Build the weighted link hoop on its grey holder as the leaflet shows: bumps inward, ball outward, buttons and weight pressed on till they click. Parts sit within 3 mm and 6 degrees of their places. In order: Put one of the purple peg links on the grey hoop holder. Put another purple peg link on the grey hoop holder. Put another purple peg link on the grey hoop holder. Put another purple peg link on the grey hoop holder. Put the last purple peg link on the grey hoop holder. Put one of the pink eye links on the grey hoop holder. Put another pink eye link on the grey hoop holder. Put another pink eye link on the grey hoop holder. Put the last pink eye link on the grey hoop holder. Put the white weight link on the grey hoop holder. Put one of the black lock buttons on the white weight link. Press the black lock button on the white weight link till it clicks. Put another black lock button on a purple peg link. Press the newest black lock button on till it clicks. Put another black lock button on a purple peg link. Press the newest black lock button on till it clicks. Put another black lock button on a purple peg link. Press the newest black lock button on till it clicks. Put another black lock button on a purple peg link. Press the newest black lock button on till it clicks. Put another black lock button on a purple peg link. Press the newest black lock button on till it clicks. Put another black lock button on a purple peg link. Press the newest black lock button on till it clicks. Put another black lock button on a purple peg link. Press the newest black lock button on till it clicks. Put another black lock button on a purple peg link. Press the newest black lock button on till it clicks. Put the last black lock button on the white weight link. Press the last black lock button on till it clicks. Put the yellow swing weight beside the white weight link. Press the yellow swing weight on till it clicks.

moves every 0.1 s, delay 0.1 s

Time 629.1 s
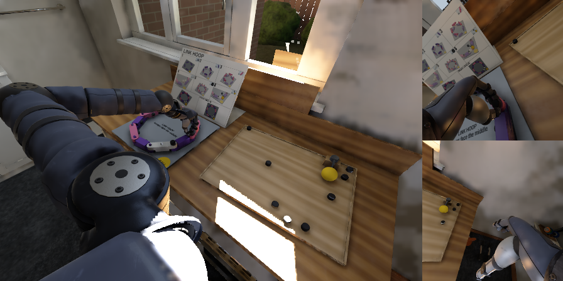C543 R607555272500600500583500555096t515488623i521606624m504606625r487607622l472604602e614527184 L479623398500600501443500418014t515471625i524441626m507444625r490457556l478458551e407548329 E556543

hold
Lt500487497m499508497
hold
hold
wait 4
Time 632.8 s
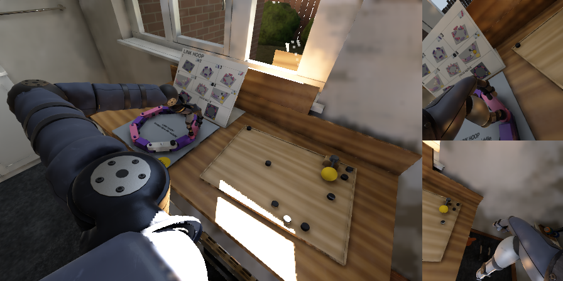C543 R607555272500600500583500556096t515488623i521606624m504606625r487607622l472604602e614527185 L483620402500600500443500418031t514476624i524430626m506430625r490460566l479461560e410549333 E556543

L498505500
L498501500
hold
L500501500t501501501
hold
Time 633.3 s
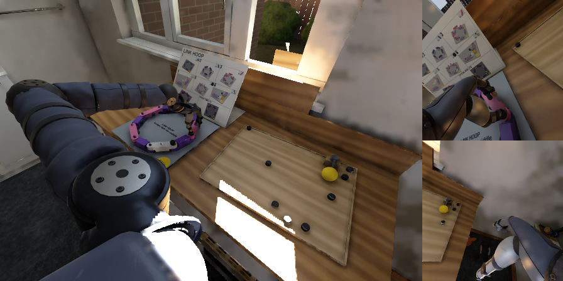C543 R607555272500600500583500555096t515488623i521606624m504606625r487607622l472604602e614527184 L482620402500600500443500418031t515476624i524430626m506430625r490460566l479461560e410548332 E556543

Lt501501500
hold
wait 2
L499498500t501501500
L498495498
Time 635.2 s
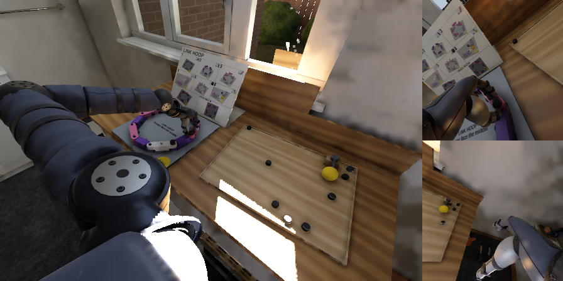C543 R607555272500600500583500556096t515488623i521606624m504606625r487607622l472604602e614527184 L479622398500600500443500418026t515474624i524433626m506433626r490460566l479461560e407547329 E556543

Lt500496500i500506500m500506500
Lt500501500i500506500m500505500
Li500506500m500506500
Li500501499m500506500
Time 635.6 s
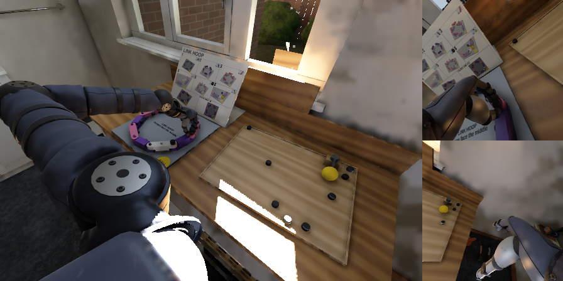C543 R607555272500600500583500555096t515488623i521606624m504606625r487607622l472604602e614527184 L479623398500600500443500418018t515472625i524438626m506439626r490460566l479461560e407547329 E556543

Lm500506500
Lm500506499
Lt501494499i499504499m500502498
L500500500t501489498i499506499m500503498r500500497l500500498
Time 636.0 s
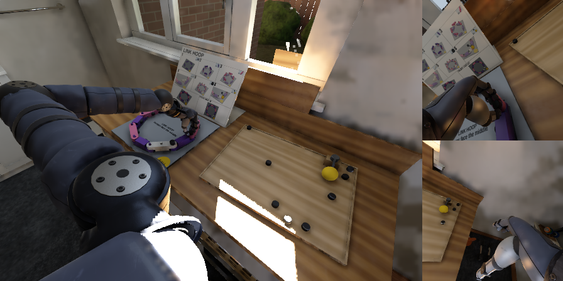C543 R607555272500600500583500555096t515488623i521606624m504606625r487607622l472604602e614527184 L479623398500600500443500418017t515474625i524440625m507444626r490460566l479461560e407547329 E556543

Lt501491498m500502498l500500497
Lm499503498r500500497
Lt501491498r500500497l501500497
Lr500500497
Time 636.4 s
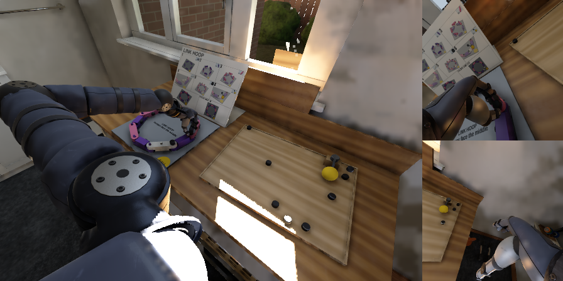C543 R607555272500600500583500555096t515488623i521606624m504606625r487607622l472604602e614527184 L479623398500600500443500418015t515472624i524441625m506444625r490460563l479461557e407548329 E556543

Li499505498r500500497l501499498
Lr500500497l500499498
L500498500
L500497500r500499498l500499498
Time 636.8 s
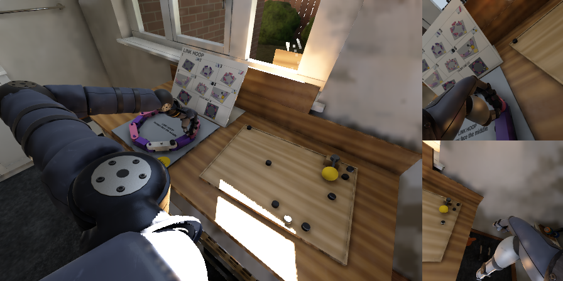C543 R607555272500600500583500556096t515488623i521606624m504606625r487607622l472604602e614527184 L479623398500600500443500418015t515472624i524441625m506445625r490460559l479460554e407547329 E556543

hold
hold
Li499506499m500502500r499499499l500499499
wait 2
Lt500492498i499506498r500499499
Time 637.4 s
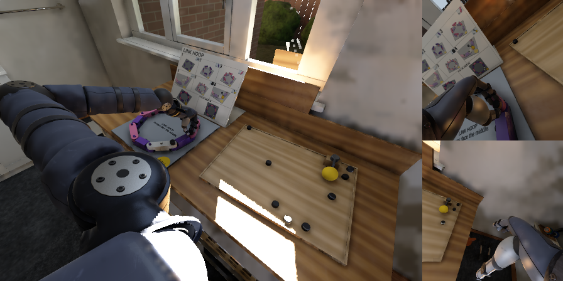C543 R607555272500600500583500556096t515488623i521606624m504606625r487607622l472604602e614527184 L479622398500600500443500418015t515472624i524441626m506444626r490458557l478458552e407547329 E556543

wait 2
L500501499t500496499i499503499m500501499
L500502499t501500500i500500501m500500501
L500500500t500501500i500498500m500498500
L500497500t500503500i500497500m500497500
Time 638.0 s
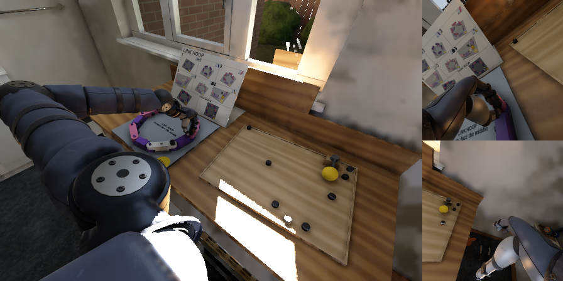C543 R607555272500600500583500556096t515488623i521606624m504606625r487607622l472604602e614527184 L479622398500600500443500418017t515473624i524440627m506444626r490458556l478458551e407547329 E556543

L500489500t500504500i500496500m500496500
L503482498500501500500t500507500i500490500m500488500r500501502l500501501
L517485492500504500500t501510500i500486499m500483500r500503503l500502504
L534492485500507500500t501506500i500489499r500501506l500501503
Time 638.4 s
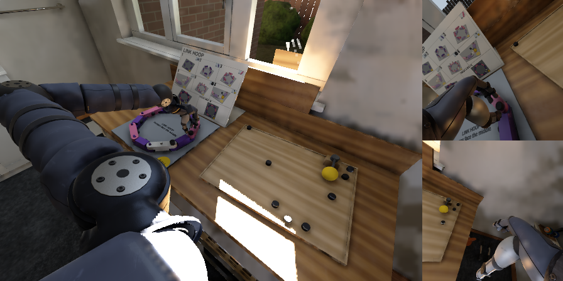C543 R607555272500600500583500556096t515488623i521606624m504606625r487607622l472604602e614527184 L480617397500600500442500419031t514479624i524432626m506435626r490459557l478459552e407547328 E556543

L546497479500509500500t500501500r500500504l501502503
L553499476500511500500t500499500i500499500r500500503l501501504e517509521
L555500474500512500500r500500502
L555500474500512500500r500500502l500500503
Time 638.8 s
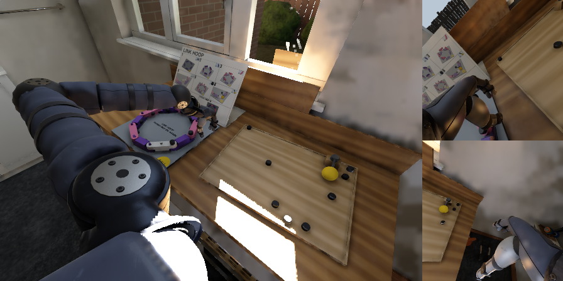C543 R607555272500600500583500555096t515488623i521606624m504606625r487607622l472604602e614527184 L500616388500600500431500428043t515482624i524424625m506424626r490460563l479461557e411549334 E556543

L555500474500511500500r500500502
L556500475500511500500r500500502
L556500475500512500500
L555500475500512500500
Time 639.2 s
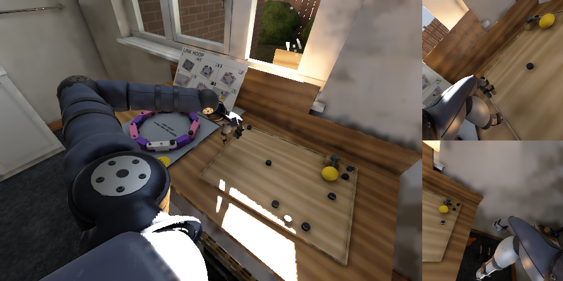C543 R607554272500600500583500555096t515488623i521606624m504606625r487607622l472604602e614527184 L523616377500600500419500441043t515482624i524424625m506424626r490460565l479461559e424552346 E556543

L555500474500511499500
L554501474500511499500
L552509476500511500500e546509518
L546519479500510500500e544509514
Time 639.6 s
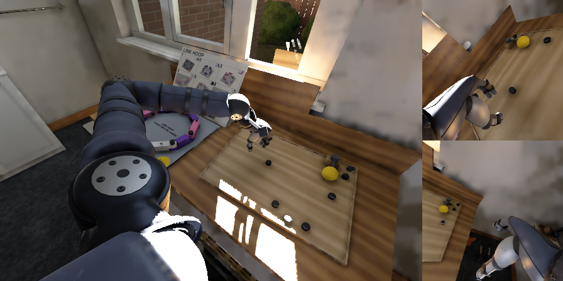C543 R607555272500600500583500556096t515488623i521606624m504606625r487607622l472604602e614527184 L549618365500600500410500457043t515482624i524424625m506424626r490460566l479461559e447558357 E556543

L529524487500506500500e531508508
L512523494
L502513498500501499500
L499505500
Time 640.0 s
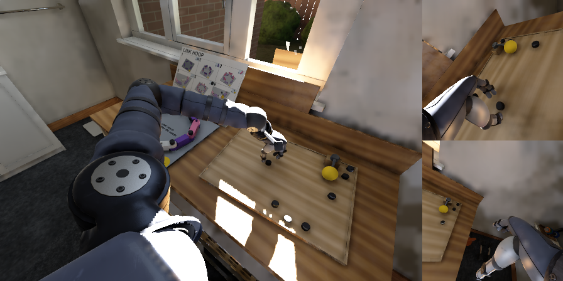C543 R607554272500600500583500555096t515488623i521606624m504606625r487607622l472604602e614527184 L557626361500600500407500462043t515482624i524424625m506424626r490460566l479461559e456560359 E556543

hold
L500500500
hold
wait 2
L500507500500499500500t500495500i500505500m501506500
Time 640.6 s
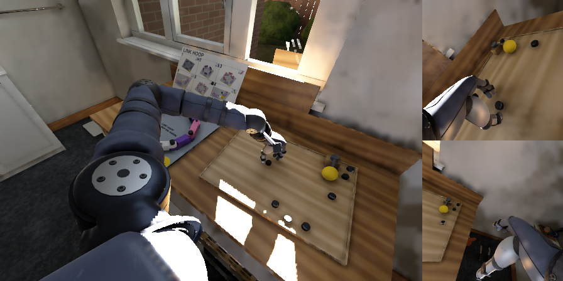C543 R607554272500600500583500556096t515488623i521606624m504606625r487607622l472604602e614527184 L557626361500600500407500463043t515482624i524424625m506424626r490460566l479461559e456560359 E556543

L500514501
L500514501t500495500i500506500m500506500
L500509500t500496500i500505500m500506500
Lt500496500i500506500m500506500
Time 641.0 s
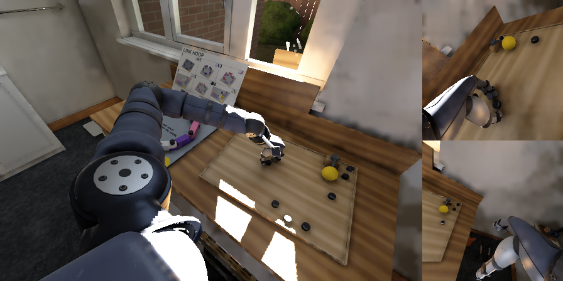C543 R607554272500600500583500556096t515488623i521606624m504606625r487607622l472604602e614527184 L557631361500600500408500462033t515478624i524429626m507430626r490460566l479461559e457562359 E556543

L500501500t500496500i500506500m500506500
Lt500495500i500506500m500506500
Lt500495500i500506500m500506500
Lt500494500i500506500m500506500
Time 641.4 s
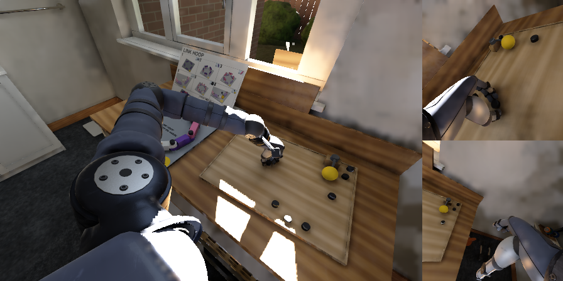C543 R607554272500600500583500556096t515488623i521606624m504606625r487607622l472604602e614527184 L557631361500600500408500462021t515474625i524437626m506438626r490460566l479461559e457562359 E556543

Lt500499500i500506500m500501500
Lt500496499i500502499m500503499
Lt500491498i499502499m500504498r500500499l500500499
Lt501487496i499504498m499506497r500500497l501500498
